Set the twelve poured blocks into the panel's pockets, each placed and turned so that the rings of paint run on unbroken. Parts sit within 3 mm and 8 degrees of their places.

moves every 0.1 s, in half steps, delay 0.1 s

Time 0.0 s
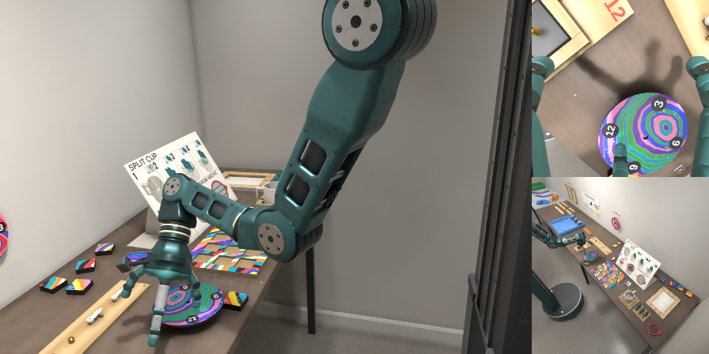C518 R438626432470595499490498599148t500416653i573542653m427542653e504573408

hold
R501494502504504499500t500506500i495497500m505497500
R505482504511508498500t500512500i490494500m510494500
R519470511516518499500i490494500m510494500
R539458520518530502500t500509500i491495500m509495500
R571456525514542507500t500506500i491495500m509495500
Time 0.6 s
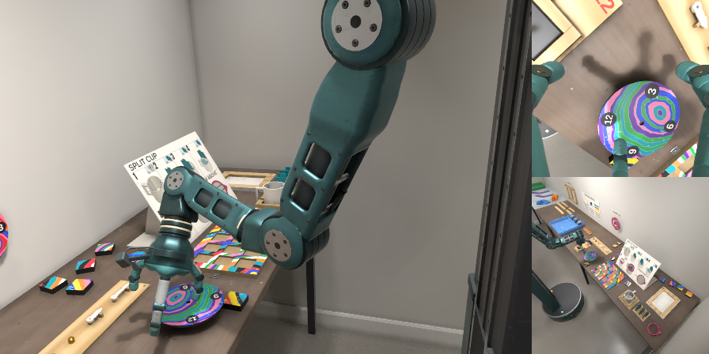C518 R441622434471595510500489599128t500427653i563536653m437536653e507575405

R601460530506552513500t500505500i491495500m509495500
R620468529498560516500t500505500i491495500m509495500
R625474526495562515500t500507500i491495500m509495500
R627478522493564512500t500508500i490495500m509495500
R625478519492566510500t500508500i490494500m510494500
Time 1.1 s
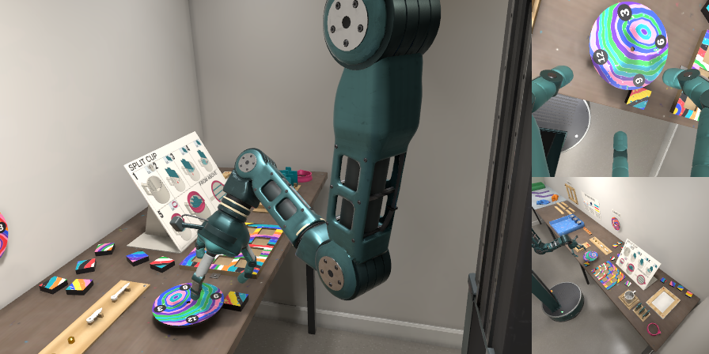C518 R470612442470591527549490586103t500437653i550529653m450529653e527581391

R621478514492568510500t500508500i490494500m510494500
R618476512493570512500t500508500i496498500m504498500
R611476509495568510500t500508500i496497500m504497500
R600478506497564509500t500508500i497498500m503498500
R580482505498554508500t500500499i498499499m502499499
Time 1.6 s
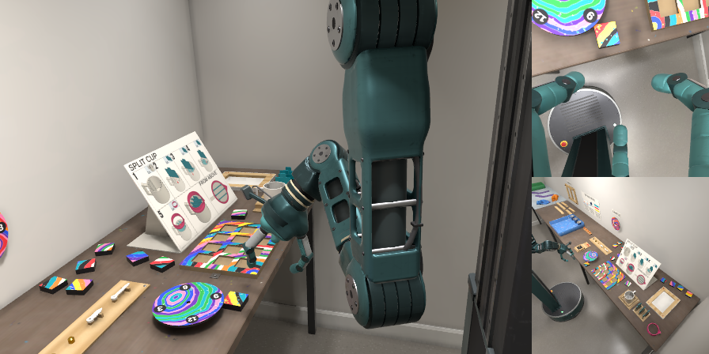C518 R501605446480591537591503542079t500449653i540523653m460523653e534581373

R557488503499540506500t500508498i487493497m513493497
R533494502499524503500t500503500i499499500m501499500
R513498501t500505500
hold
hold
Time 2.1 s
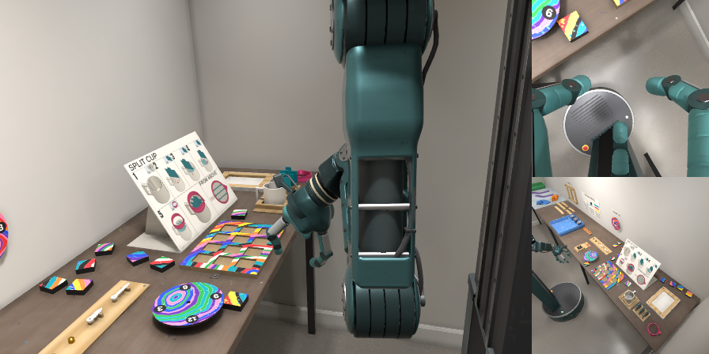C518 R512603446486590540598507518069t500455652i536521652m464521652e531580367

hold
R500500500 B501500497
B503500490
B506500479
B509500468
R499500503 B512500458
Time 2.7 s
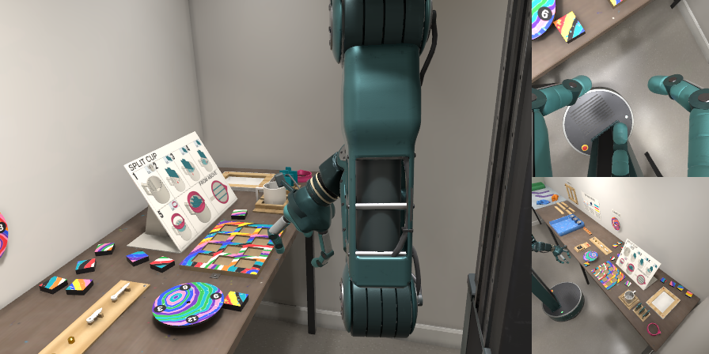C518 R513603448487590541599507515070t500456652i537521653m463521653e530580367

B515499450
B518499442
B520499435
B521499429
B522498424
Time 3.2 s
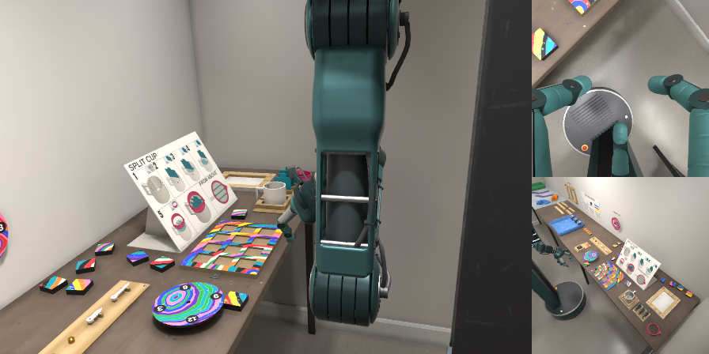C518 R519603457495590542600507496070t500456652i537521653m463521653e520580375

R501500502500502500500 B523498422
B524498421
B525498420
B525498419
B523498422
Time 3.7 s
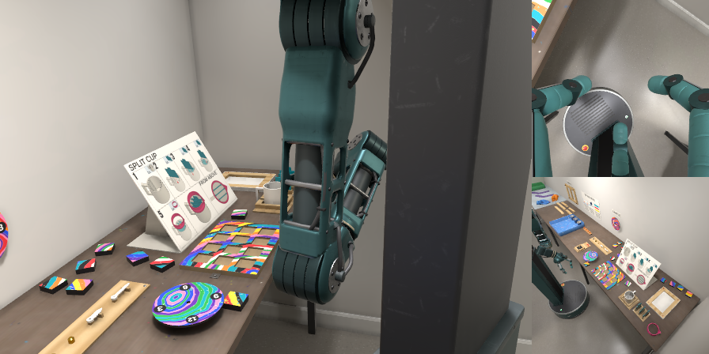C518 R533603469508590542594507466070t500456652i537521653m463521653e510580390

B522498426
B521498432
B519499438
B516499445
B514499452
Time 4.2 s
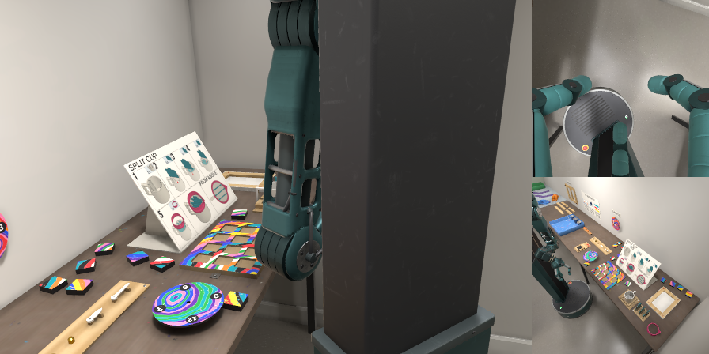C518 R547603476519590538581507442070t500456652i537521653m463521653e504580406

B512499460
R499500498 B509499470
B506499481
R499500498500498500500 B503499492
B505499504
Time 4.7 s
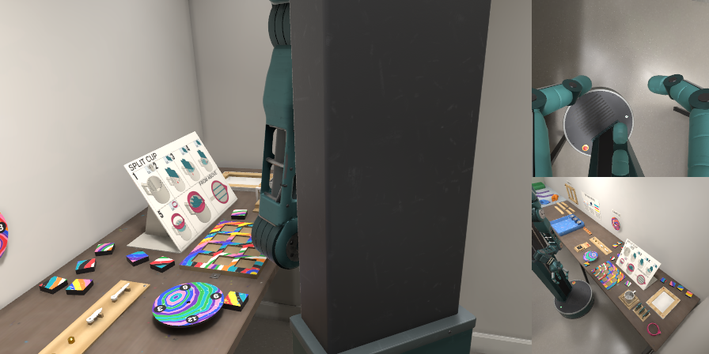C518 R555603478524590535573507432070t500456652i537521653m463521653e503580414

B513500517
B525500533
B536501548
R493502512 B545502560
B552503569
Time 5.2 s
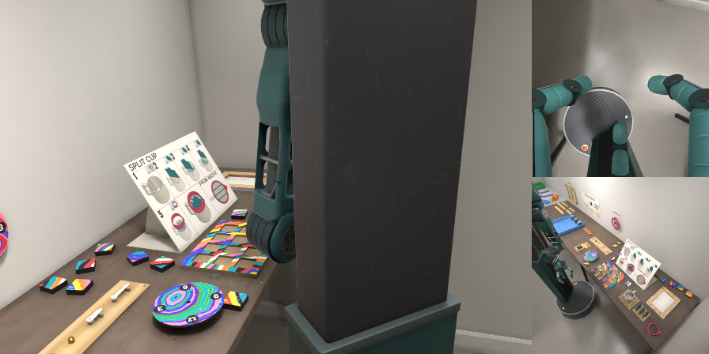C518 R543603491520590538580507440070t500456652i537521653m463522653e496580425

B556504575
B559505579
B559505577
B557504573
B552504566
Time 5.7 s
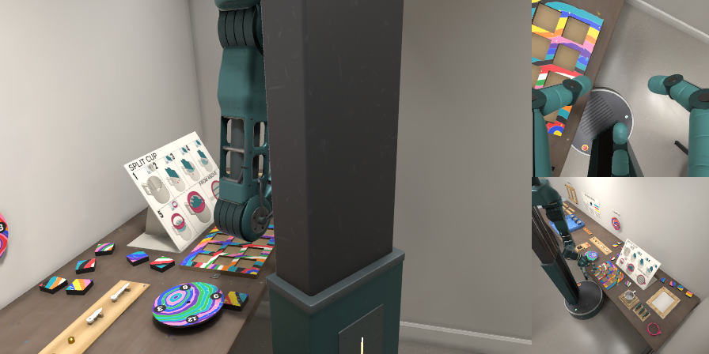C518 R509603518511590541592507461070t500456652i537521653m463522653e482580441

B545503558
B536503546
R504498495 B526502532
B514502516
R508498497 B504501505
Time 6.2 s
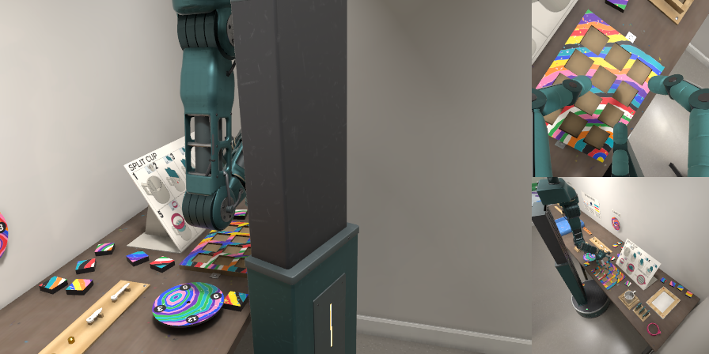C518 R477603534503591542598506480070t500456652i537521653m463522653e466580452

B498501509
B497501521
R499500498 B496501536
B495501548
B493501557
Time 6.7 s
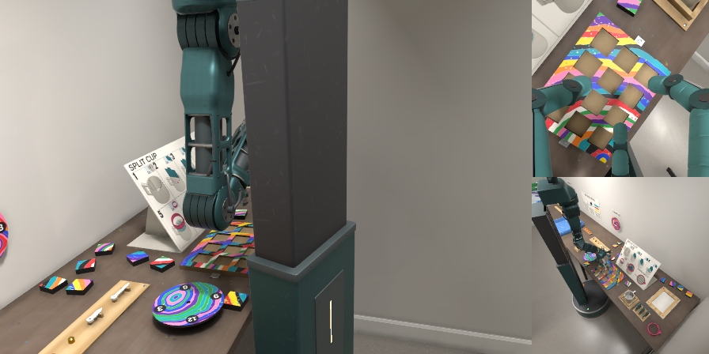C518 R473603532499590543599507486070t500456652i537521653m463522653e466580451

B493501565
B492501572
B491501577
B490501580
B490501582
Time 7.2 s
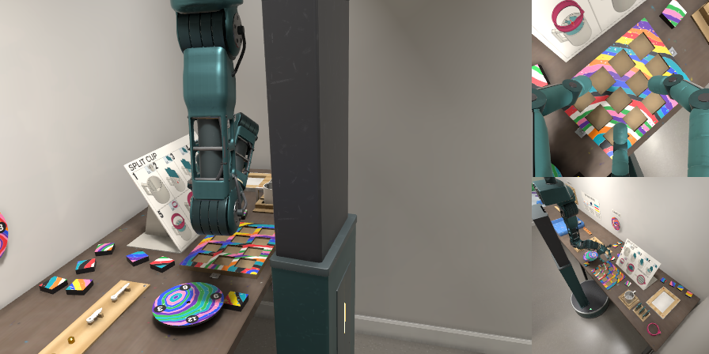C518 R458603524490590541599507510070t500456652i537521653m463522653e471580443

B491501581
B491501577
B491501572
B492501565
B494501556
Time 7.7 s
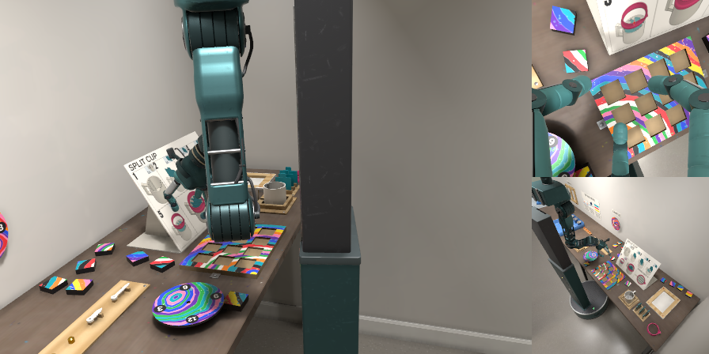C518 R444603511479590537593507537070t500456652i537521653m463522653e479580436

B495501544
B495501532
B497501519
R501500502
hold
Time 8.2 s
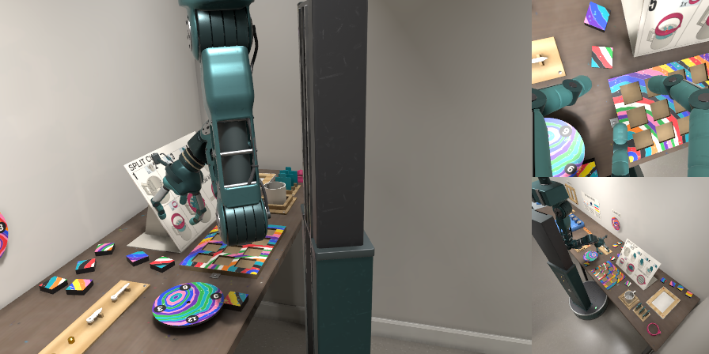C518 R438603502473590533586507550070t500456652i537521653m463522653e484580434

hold
hold
hold
hold
hold
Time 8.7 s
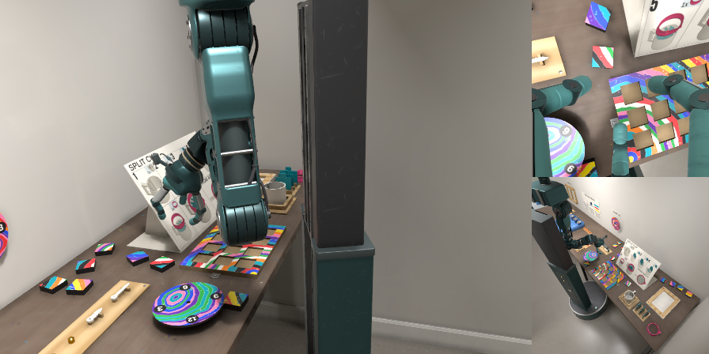C518 R438603502473590533586507550070t500456652i537521653m463522653e484580434

hold
R483506499500494500500 B500500500
R460512497500486500500
R435518495499476498500
R412524493499470498500
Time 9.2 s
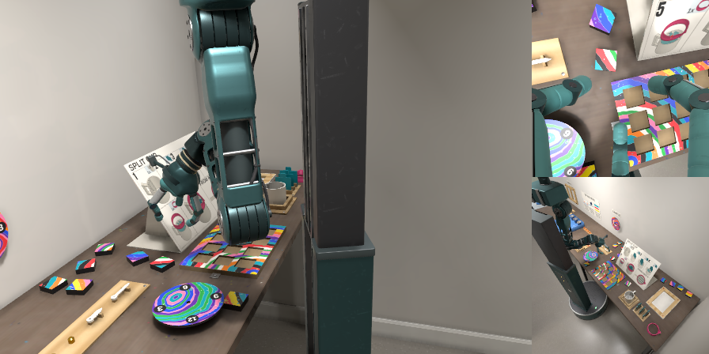C518 R435604502472590532584507554070t500456652i537521653m463522653e484580436

R392528492499468498500
R379530486499468498500
R371532482496470498500
R370534477494474494500
R381540475486482483500
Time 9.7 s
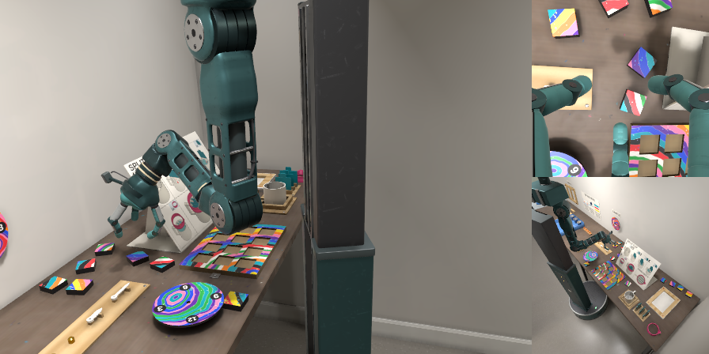C518 R406612499467592522566506575070t500456652i537521653m463522653e478581453

R392548470480490473500
R407554470478496467500
R421558470480500465500
R438558471484502472500
R450556475491502482500
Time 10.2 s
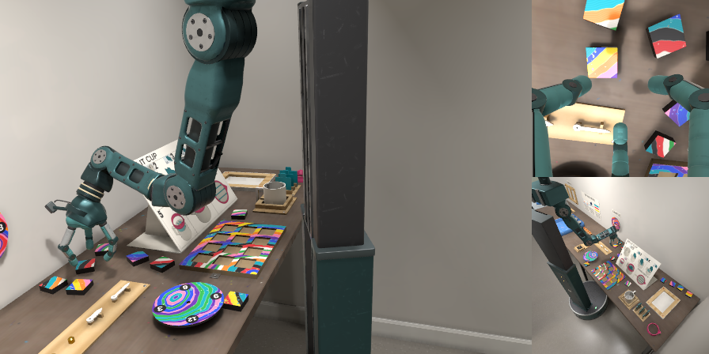C518 R379626490490599505560502580070t500456652i537521653m463522653e451575468

R466548481496502491500
R481536489498502497500
R493520497
R499506498500500500500
hold
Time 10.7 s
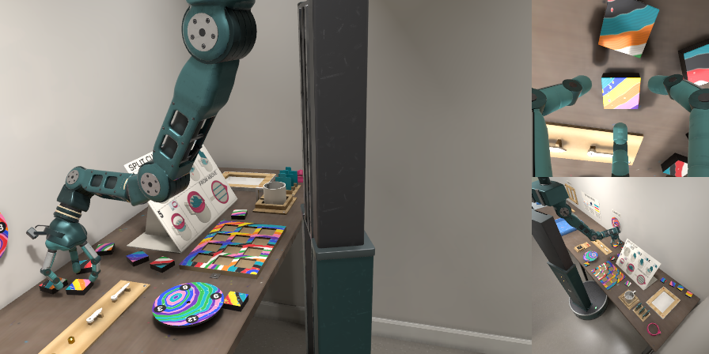C518 R371637486500600500561500579070t500456652i537521653m463522653e440569471

hold
R501512502
R501524502498500501500t500502501i499499500m501499500
R501526502t500502500i496498499m504498499
R501520502t500506499i491495498m509495498
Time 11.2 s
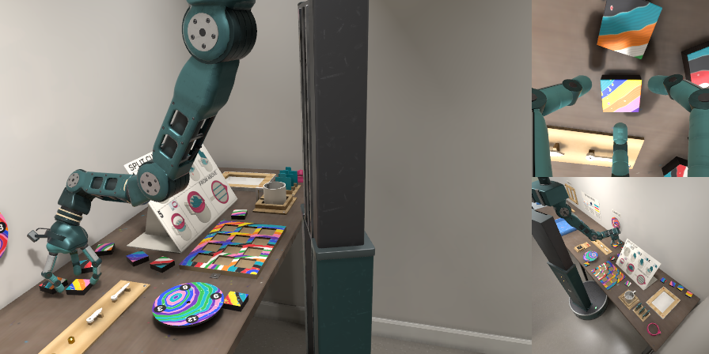C518 R371640486500600500561500579069t500457653i537521653m463521653e440569471

R499510503t500504500i496498500m504498500
R498504501t500508500i494496500m506496500
Rt500511501i497498501m503498501
hold
Rt500502499i497499499
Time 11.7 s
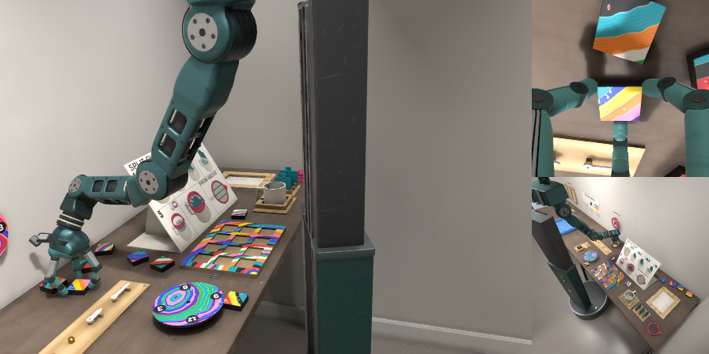C518 R371642486500600499561501579054t500464653i530518652m470517652e439568471

Rt500505497i489494496m509495497
Rt500510495i482490493m516491494
Rt500513495i481490493m517491493
R500496500m515492494
R503482501501500502500m514493495
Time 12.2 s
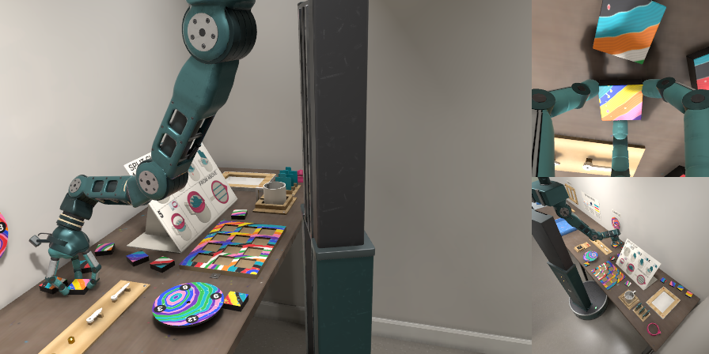C518 R371642486500600500561500579050t500466652i530517652m473516652e439568471

R505464504502498503500m513493495
R517448515503496508500m513493495
R532436531505494516500
R553434544513496527500
R567436552520500535500
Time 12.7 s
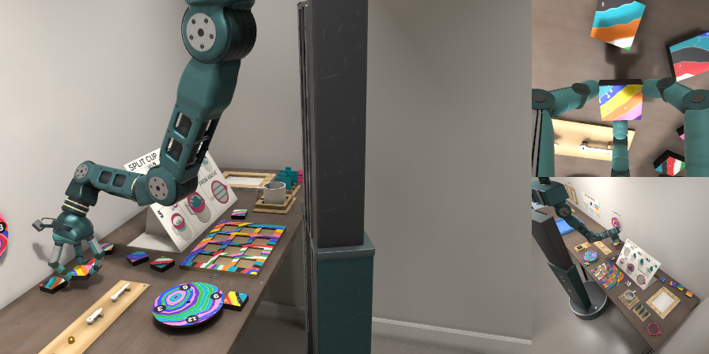C518 R374632490493600502559503581050t500466652i530517652m473516651e446572470

R586442554521514536500
R598448558517528534500m514494495
R609460558510546527500m514494495
R615472559500560519500m514494495
R615482559492572513500m514494495
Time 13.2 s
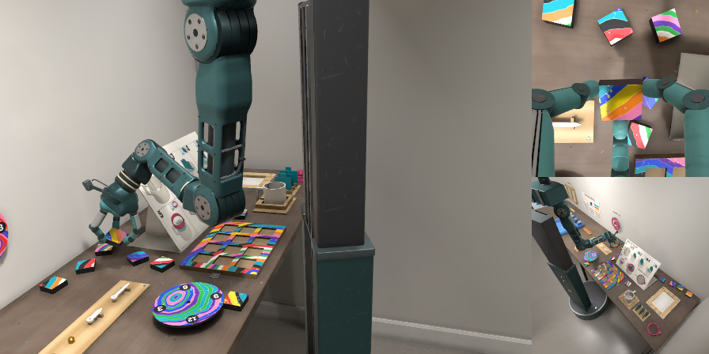C518 R397617505466592521571510569050t500466652i530517652m473516651e473581458

R610488562489578509500m514494495
R605492570488580508500m514494495
R603498576487580506500m514494495
R599510579482580505500i483489493m514494495
R598524577477578501500i483489493m514494495
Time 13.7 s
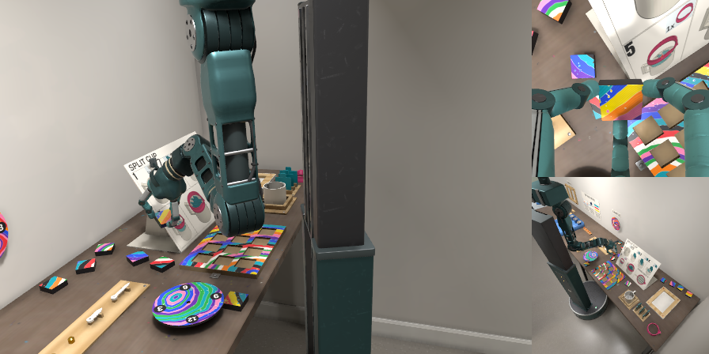C518 R426613523477592532597522507050t500466652i530517652m473516651e481581447

R595542572469576496500i483489493m514494495
R589556566462572494500i483489493m514494495
R578568557462566494500i483489493m514495495
R567572544467556493500i483489493m514495495
R546562527477542494500i483489493m514495495
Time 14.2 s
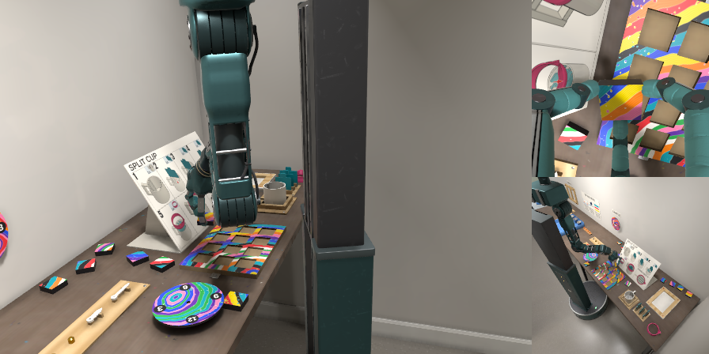C518 R452627541497599510577509436050t500466652i530517652m473516651e478581461

R527546516485528495500i483489493m514495495
R513526506493514497500i483489493m514495495
Ri483489493m514495495
Ri483488493m514495495
Ri483488493m514495495
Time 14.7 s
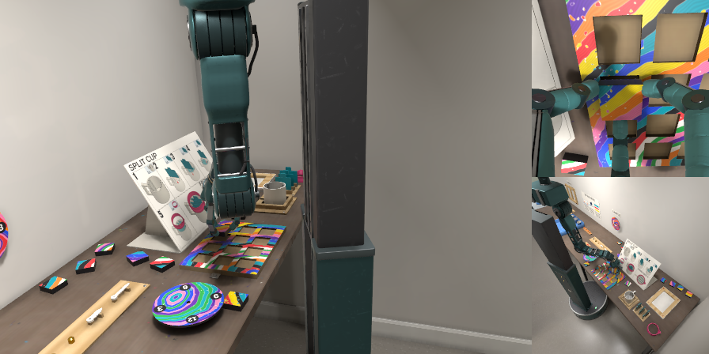C518 R458636544500600500564500423050t500466652i530517652m473516651e478580465

R500502500t500511497i485489495m514496496
R499510498i486490495m512496496
R497516495t500510497i486490495m512497496
R498516497i487490496m511497497
R499514498t500509497i488491495m510498497
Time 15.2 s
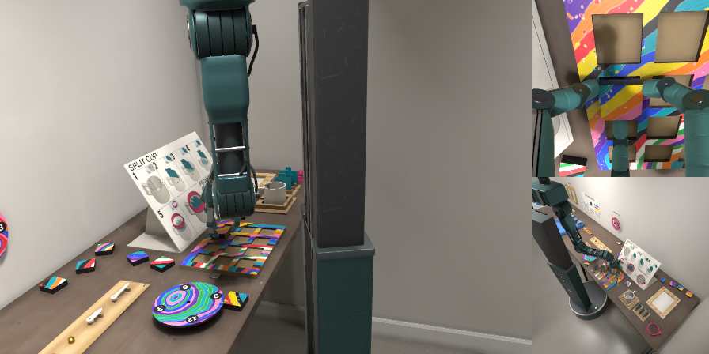C518 R457637543500600500564500424050t500466652i530517652m473516652e478580464

R499508503t500509498i488491496m510498498
R498504504i488491496m509498498
R498504504t501508498i487491496m509498498
R498504504i489491496m509498497
Rt501507498i490492496m508499498
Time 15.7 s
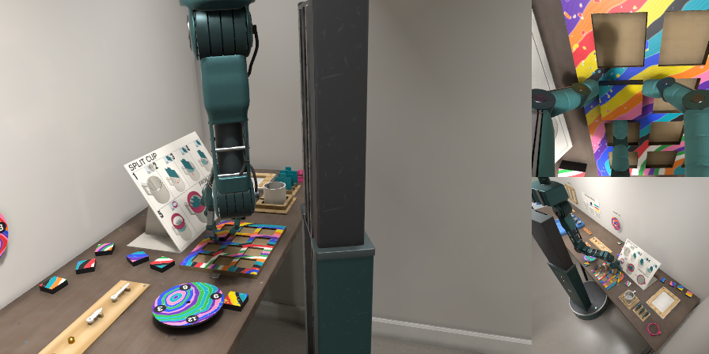C518 R457640544500600500565500424051t500466652i530517652m473516652e478580465

R498502501t500506498i490492497m507500498
Ri491492497m507500498
Ri491492497m507500498
Rt500505499i493494498m505500499
Rt500502500i498498500m502500500
R498500501t500499500i501500500m499500500
Rt500499500i501501500
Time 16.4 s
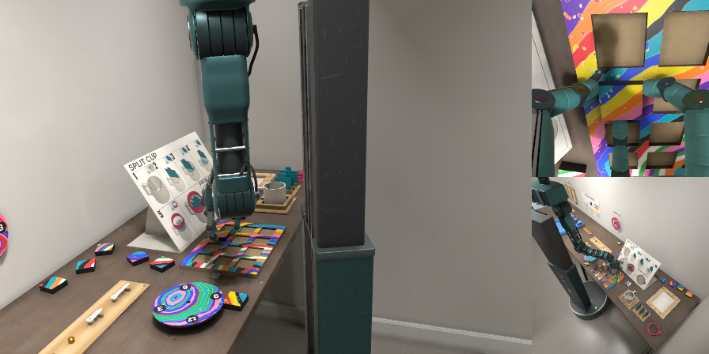C518 R457640544500600500564500424053t500465652i531518652m472516652e478580465

R498500501t500498500i501501500m498501500
R498498501
R498492501
R498476501500496500500
R493458497503490501500t500498500i501501500m498501500
R480440487511470502500t500494500i505503500m493504500
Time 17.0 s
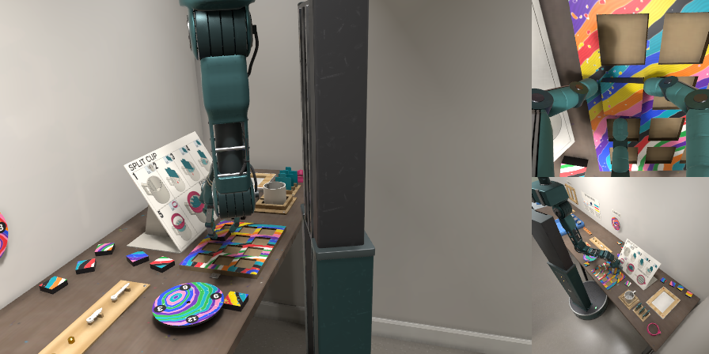C518 R457636544500600501566500425056t500463652i533519652m470517652e478580465

R463428476522450505500
R448426467534434504500
R440434460540428503500t500498500
R431448449539424501500m499501500
R427464440535420499500
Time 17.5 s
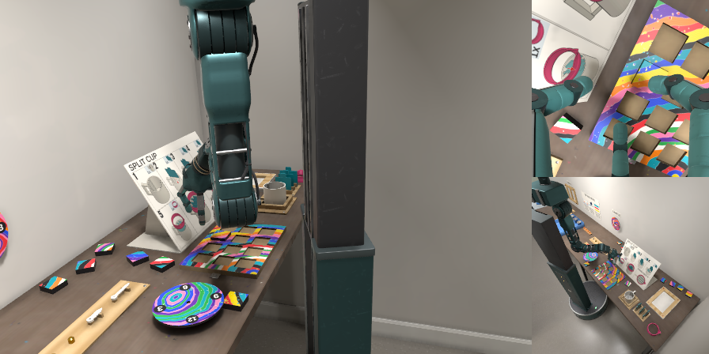C518 R444618537491596526594516471069t500457652i537522652m463521652e479581455

R426484431524418494500
R425496425514414488500
R426504427508414483500
R427512433504414481500
R417524449495420477500
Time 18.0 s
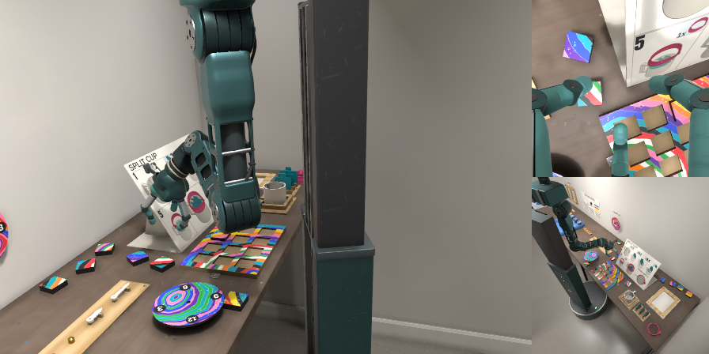C518 R422615516477593529584504555070t500457652i538522652m463521652e479581453

R408534469487434473500
R409546500479472471500
R418556525472512473500
R440562537474544479500
R464562536480558487500
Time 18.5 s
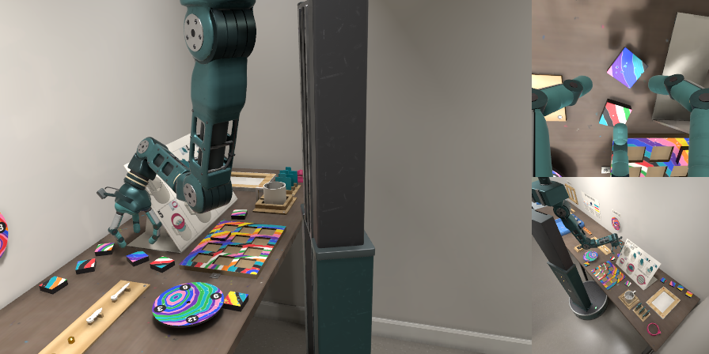C518 R401628516496600507575499566070t500457652i538522652m463521652e460576473

R486552526486554493500
R497538517493540497500
R501522509497522499500
hold
hold
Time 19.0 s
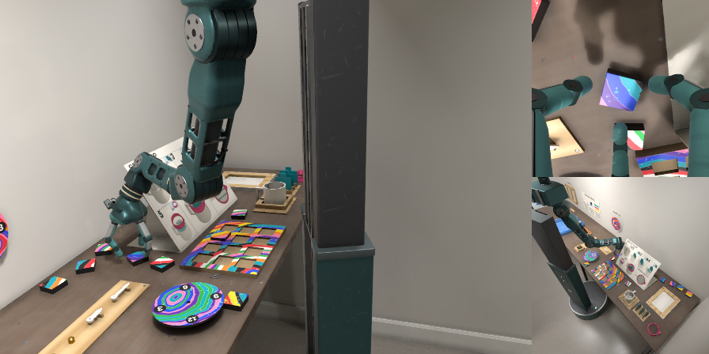C518 R399637520500600500591500541070t500457652i538522652m463521652e457574477

hold
R507504500501502502500
R512508500501504502500
R509514499
R504516499t500502500i498499500m501499500
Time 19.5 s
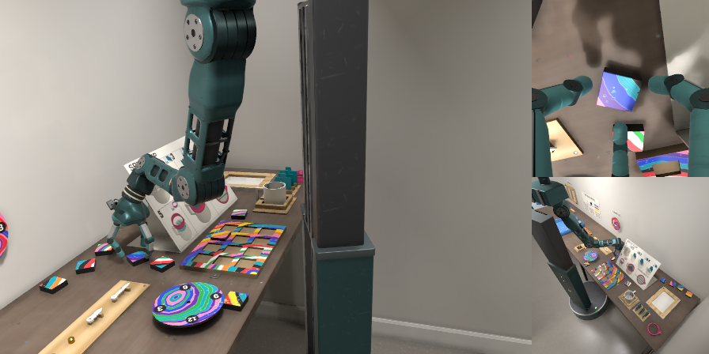C518 R400638520500600500592500540070t500457652i538522652m463521652e459575476

R500520500t500504499i495497499m504497499
R500518500t500502500i498499500m501499500
R500512500t500506500i495497500m505497500
Rt500510501i491495501m509495501
Rt500511500i490494500
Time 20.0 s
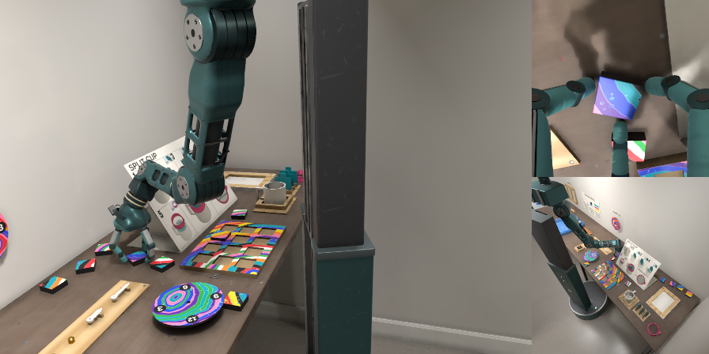C518 R401643520500600500592500539058t500463652i532519653m468519652e459575476

Rt500501500i497498499m501499500
Rt500505497i491495496m505497497
Rt500510496i485491493m510494495
Rt500513496i484491494m512493495
Rt500515496i483490494m511494496
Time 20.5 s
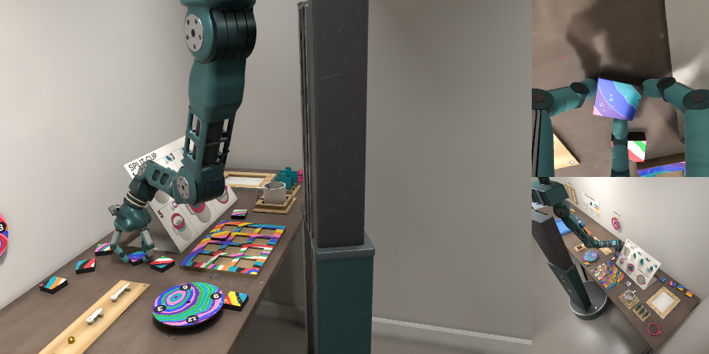C518 R401643520500600500592500539048t500464652i529517651m476514650e459575476

R500496500t500516496m506496498
R497482499500496500500i484490495
R496464498503488501500t500514496i484490495
R486446493508464505500
R476438485513440508500i484489494m506496498
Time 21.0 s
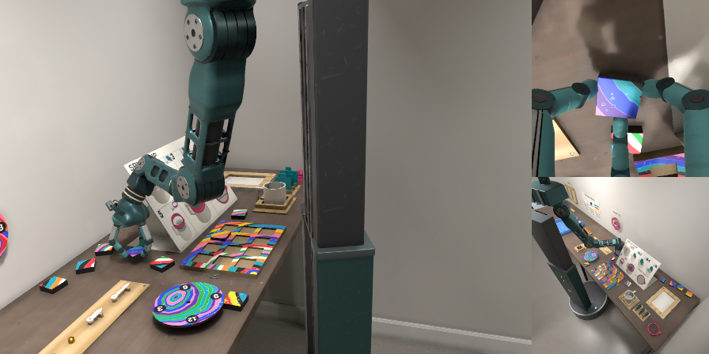C518 R400637519499600502589500546047t500465652i529517652m478513650e459575476

R465436483519426514500i484489494m506496498
R461442480525420517500i484489494m506496498
R460452483533418517500i485489494m506496498
R465464490536420515500i485488494m506496498
R469472496542422513500i485488494m505496498
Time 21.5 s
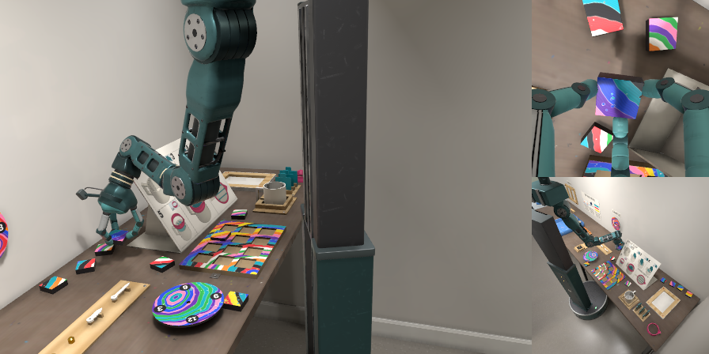C518 R390622515479596518538491592047t500465652i529517652m478513650e456574475

R475480502549424509500i485488494m505496498
R486488507553426504500i485488494m505495498
R492492510554428498500i485487494m505495498
R500496512553430494500i485487494m505495498
R507496510552430488500t500515495i486487494m505495498
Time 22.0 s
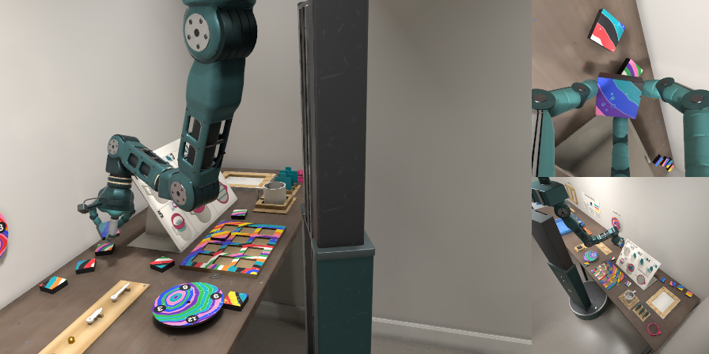C518 R385618517455582536475449583047t500465652i529517652m478513650e456576470

R516498506552428480500i486487494m505495498
R525498502547428474500i486486494m505495498
R536500500543428467500i486486494m505495498
R546500497540430462500i486486494m505495498
R559502492535432455500i486486494m505495498
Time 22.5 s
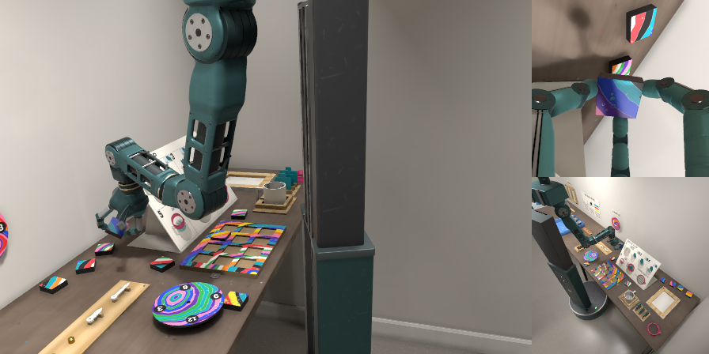C518 R392617519447576537425438521047t500465652i529517652m478513650e460578465

R574502490531434449500i486486494m504495498
R591500489524438446500i486486494m504495498
R604500491516442444500i486486493m504495498
R619500506510450446500i486485493m504495498
R624502522503456450500i486485494m504495499
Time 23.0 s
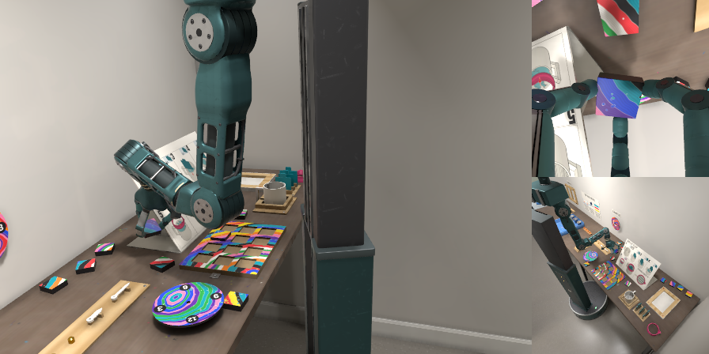C518 R415618516467590529410480460046t500465652i529517652m477513650e470581457

R622518537491460453500i487485494m503495499
R613536545482462457500i487485494m503495499
R594558541475462466500i487485494m503495498
R573572531474462474500i487485494m503495498
R550566518479470483500i487485494m503495498
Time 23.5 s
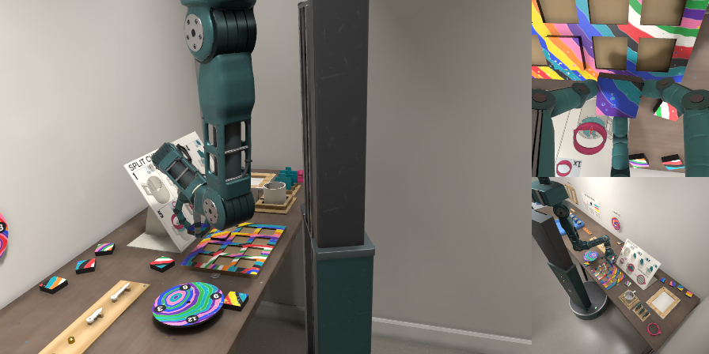C518 R445627526495599509429503430047t500465652i529517652m477513651e475581456

R530550509486480493500i487485494m503495499
R512528504493490497500i487485494m503495499
Ri487485494m502496499
Ri487484494m502495498
R499500498501500502500i487484494m502495498
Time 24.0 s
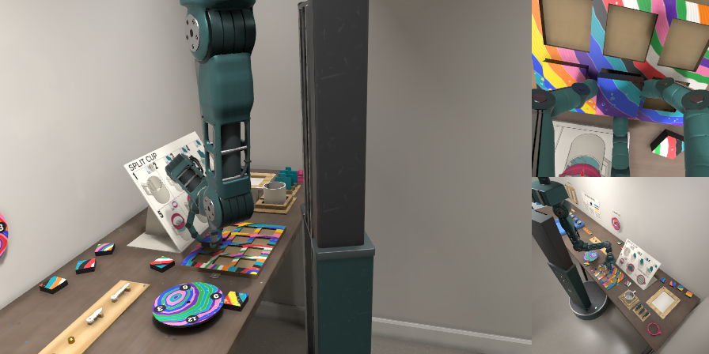C518 R451636527500600500439500421047t500465652i529517652m477513651e475581458

Ri487484494m502495499
R500500500i487484494m502496499
Ri487484494m502496499
Ri487484494m502495499
R499504503500502500500t500514495i488485494m501496499
R501512504500506500500i489486495m500496500
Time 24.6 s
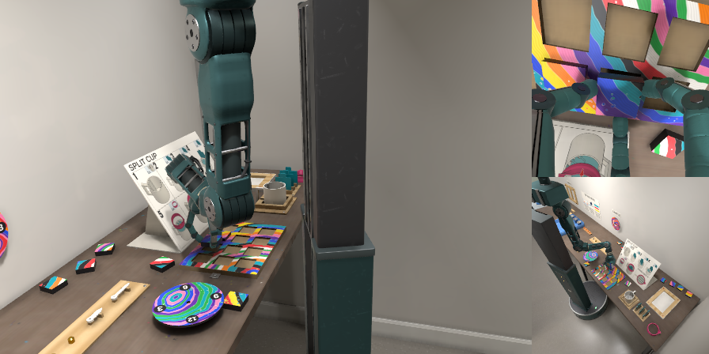C518 R451636527500600500439500421047t500465652i529517652m477513651e476581457

R501516504500508500500t501513496i489487495m499497500
R501516502i489487495m499496500
R499512498i489486495m500496499
R496506498i489486495m500496499
R495504496i489486495m500496499
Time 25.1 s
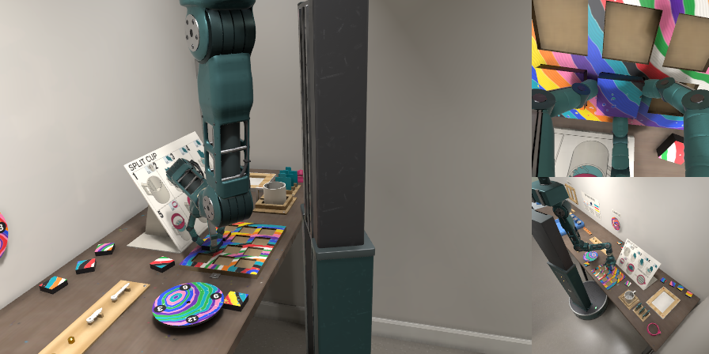C518 R451639528500600500436500424047t500466652i530517652m477513651e475581458

R495506496i488486495m500496499
Ri488486495m500496500
Rt501514496i488486495m500496500
Ri488485494m500496499
Ri488486495m500496499
